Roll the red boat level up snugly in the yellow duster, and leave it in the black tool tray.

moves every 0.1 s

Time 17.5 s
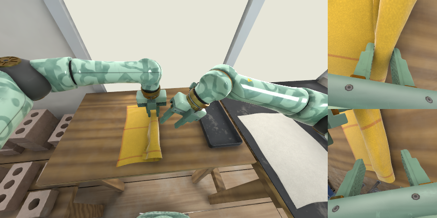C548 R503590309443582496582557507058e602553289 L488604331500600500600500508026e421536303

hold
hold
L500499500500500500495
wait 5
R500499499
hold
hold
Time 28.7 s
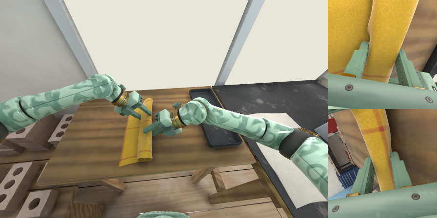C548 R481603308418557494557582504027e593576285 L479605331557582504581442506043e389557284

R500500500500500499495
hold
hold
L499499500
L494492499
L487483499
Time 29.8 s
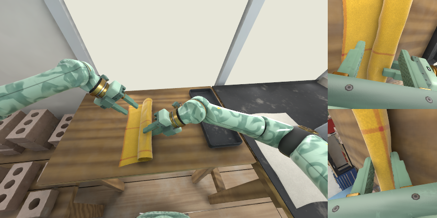C548 R481603308420560494560580505027e592575286 L464592330558582505581442506054e380550277

R496499499501500484500 L496497500
R496499500501500481500
R496499500501500480500
R495499499502500480500
R495499499502500480500
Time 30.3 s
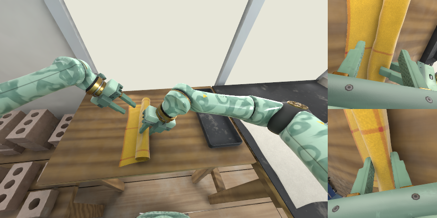C548 R479602308445583496583556506027e580560297 L463591330557582504581442506054e379550276

R495499499502500480500
R495499499502500480500 L500499499
R495499499501500480500
R495500499501500480500
R495500499502500481500
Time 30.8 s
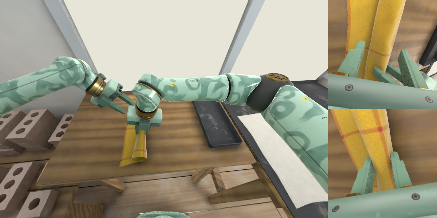C548 R476602307479598498598521508027e559544303 L463591329557582504581442506054e379549276

R496500499502500483500e463483499
R497499499501500488500
R498498499501501493515
R499498499501500497500
hold
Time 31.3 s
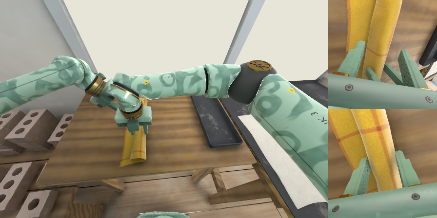C548 R474602307500600500600500508042e546537302 L463590329557582504581442506054e379549276

R500500500500500500500
R500499500 L500500500500500501494
R500490499 L499499502500500504500
R501480499500500501516 L499499504500500508500
R505478501499500507500 L499498505499500513500
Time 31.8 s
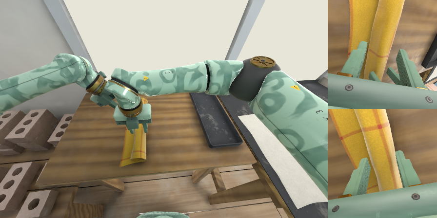C548 R475599307500600500600500508042e547535302 L463590330554584504584446507048e381548278

R509481503499500513500 L499498507499500517500
R512488504499500516500 L505500507499500519500
R513494504499500518500 L511504505499500520500
R513496504499500519500 L517507503499499519500
R513495505498500518500 L521509502499499519500
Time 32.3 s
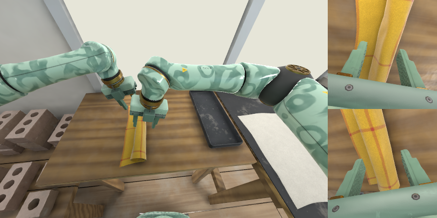C548 R481592309469595498595531507058e569542303 L467592333520598502598479508048e395539291

R513495505498499518500 L519513501499500517500
R512495504499499518500 L516517501499500514500
R510496503499500514500 L509522500499500508500
R507497502499500510500e518518490 L503522499
L500514499
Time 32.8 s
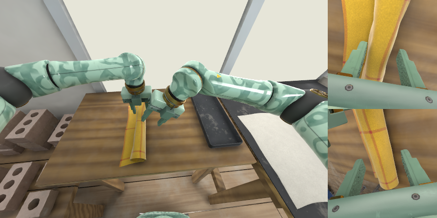C548 R486589312444583496582556506058e586553297 L473602334499600500600501508048e410539299

hold
R500499499500500500500
L500499499500500500474
hold
hold
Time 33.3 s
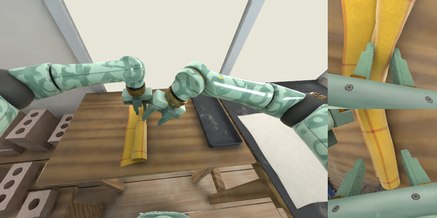C548 R487589312443582496582557506058e587554297 L474603334500600500600500508026e410540299

L500500500
hold
hold
R499500499 L499500499501500497500
R497501499 L499500499501500494500
R494502499 L497500499501500489500
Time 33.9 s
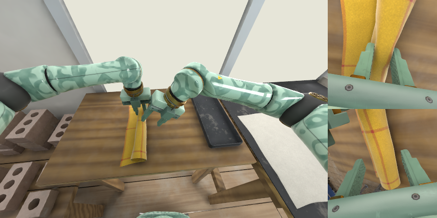C548 R486589312443582496582557506058e586554297 L473603334504600500600496508026e407541298

R493502499 L497500499501500485500
R492502499 L496500499501500483500
R491503499 L496500499501500482500
R491504499 L496501499501500482500
R491504499 L496501499502500482500
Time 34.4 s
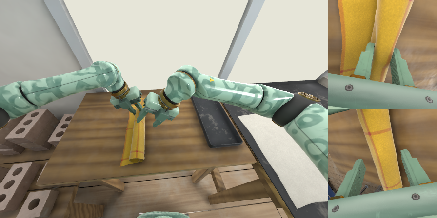C548 R482591311443582496582557506058e582555298 L471603334534594502594466508026e394550289

R491505499 L496502499502500482500
R491505499 L496502499501501482500
R491506499 L497502499501501482500
R491507499 L497502499501500483500
R491507499 L497502499501500483500
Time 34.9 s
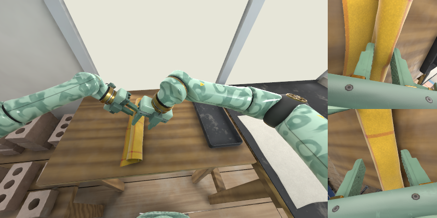C548 R476595311443582496582557506058e578557299 L469603334565576505575435506026e384558279

R491508499 L497503499502500482500
R490512499 L497502499502500483500
R489515499 L496502500501500485500
R489515499 L498501500501500491500
R491513499
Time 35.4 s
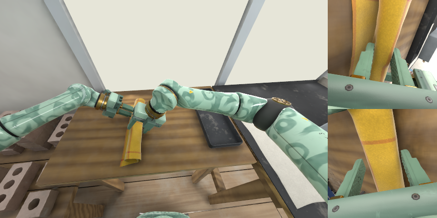C548 R471602311443582496582557506058e573561299 L467604333582557506557418504026e380566271

R495507499
R499502499
hold
R500499499500500500480
R500499500
hold
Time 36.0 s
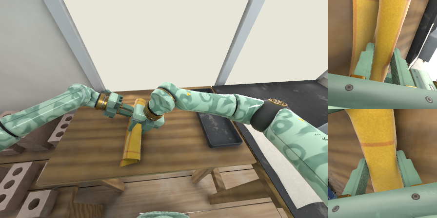C548 R469603310443582496582557506044e571562299 L467604333582557506557418504026e380566271

hold
hold
R500500500501500500494
hold
hold
L501500500500500500511
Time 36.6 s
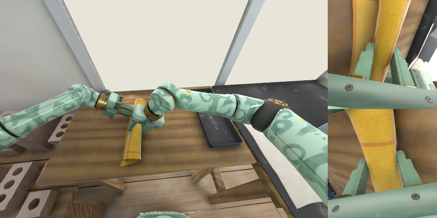C548 R469603310443582496582557506044e571562299 L467604333582557506557418504026e380566271

hold
hold
hold
L499499499
L494496499
L488491499
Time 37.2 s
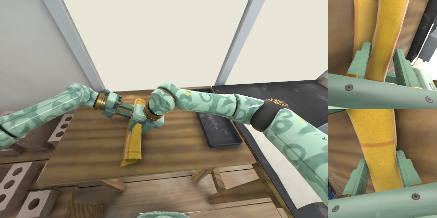C548 R469603311443582496582557506044e571562299 L465603333582558506557418504037e380566270

L481487498
R500499499500500500490 L475486497
R501493499500500498500 L469485497
R503486500500500495500 L466484497
R510475502501499491500 L473487497
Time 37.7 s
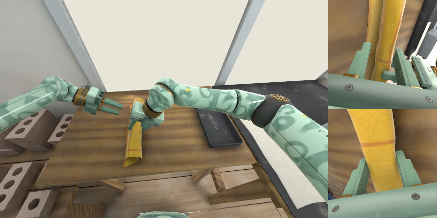C548 R470600311448585496585553506043e570559300 L450595332582557507557418504037e373560264

R521467505501499487500 L483492498
R535473509501500485500 L492495499
R546485512501500486500
R552494513501499488500e526481496
R553497514501499489500
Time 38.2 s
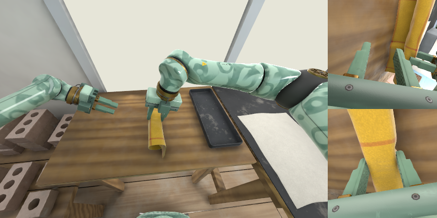C548 R493591317470595497595530508043e577541301 L446594332582557506557418504037e372558262

R553499514501500489500
R553500514501500489500
R553500514501500489500
R552499515501500489500
R550499514501499489500
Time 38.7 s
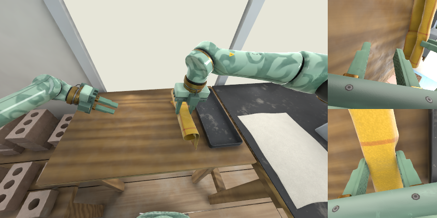C548 R518591324488599499599512509043e591533296 L446594332582557506557418504037e372559262

R546499512501499490500
R534499509501500493500
R521499506501500495500
R509498502
R502499500
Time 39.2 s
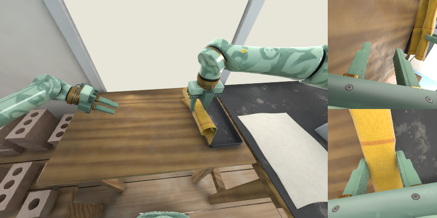C548 R534591329500600500599500510043e597528293 L447594332582557506557418504037e372559262

hold
hold
hold
R506500500
R515502501
R526506503
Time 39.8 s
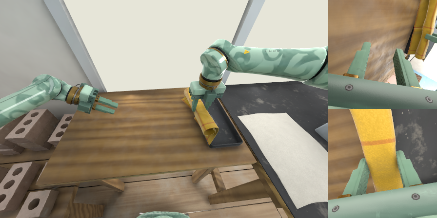C548 R537592329500600500599500510043e599529292 L447594332582557506557418504037e372559262

R533511503
R533515503
R529518502
R523517502
R518516501
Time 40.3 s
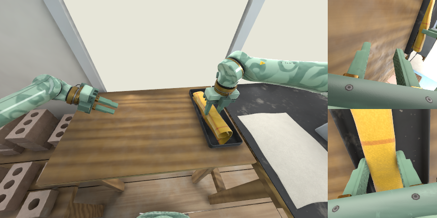C548 R553600331499600500599501510043e608533286 L446594332582557506557418504037e372559262

R513512501
R509508500500501499500
R504504500
hold
hold
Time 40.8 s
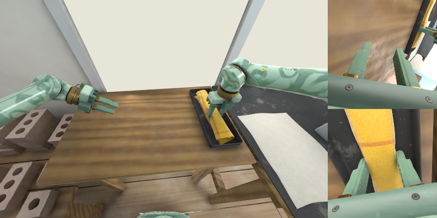C548 R557604331500600500600500510043e610535285 L447594332582557506557418504037e372559262

R500500500500500500515
hold
hold
hold
R500498499
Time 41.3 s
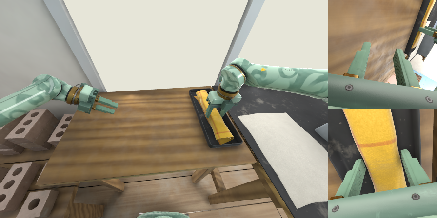C548 R557605331500600500599500510058e610535285 L447594332582557506557418504037e372559262

R500492499
R500483499500500500533
R499469499
R498456499
R496451499
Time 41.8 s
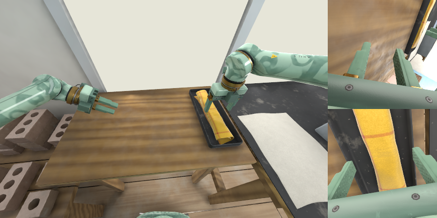C548 R557592331500600501599500510091e610529284 L447594332582557506557418504037e372559262

R495453498
R496465498
R498478499
R499489500
hold
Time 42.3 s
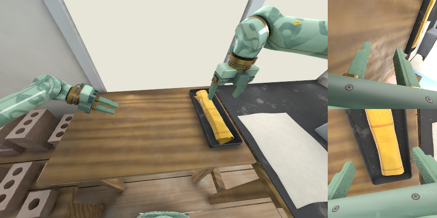C548 R555576331500600500599500510091e609520283 L447594332582557506557418504037e372559262

hold
hold
hold
hold
hold
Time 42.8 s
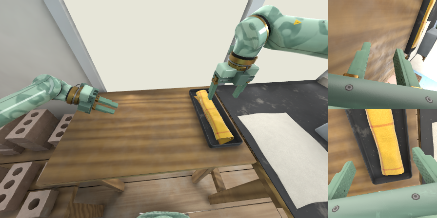C548 R555576331500600500599500510091e609520283 L447594332582557506557418504037e372559262

hold
hold
hold
hold
hold
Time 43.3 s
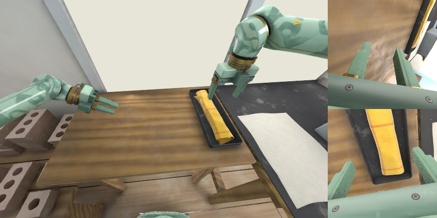C548 R555576331500600500599500510091e609520283 L447594332582557506557418504037e372559262

done
